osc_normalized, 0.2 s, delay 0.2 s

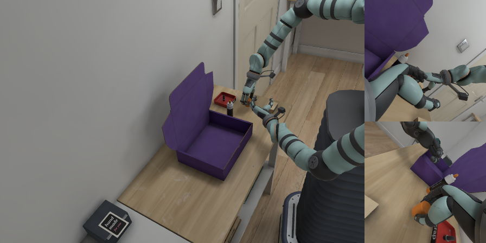R 471 -260 812, 1 -1 -100, 42 91 0, 23, tips 13 21 104, 18 57 105, 3 56 105. L 398 -180 899, -8 -100 4, -99 9 6, 55, tips 13 -5 105, 18 -73 105, 3 -73 105. Base. Camera 345 846 1723, 30 -67 -67, -95 -30 -12

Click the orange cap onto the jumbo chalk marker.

[0.061, 0.075, 0.260, 0.000, 0.000, 0.000, 0.81, 0.006, 0.007, 0.000, 0.000, 0.000, 0.000, 0.000, 0.000, 0.000, 0.000, 0.000, 0.000, 0.000, 0.000, 0.000, -0.37, 0.000, 0.000, 0.000, 0.000, 0.000, 0.000, 0.000, 0.000, 0.000, 0.000, 0.000, 0.000]
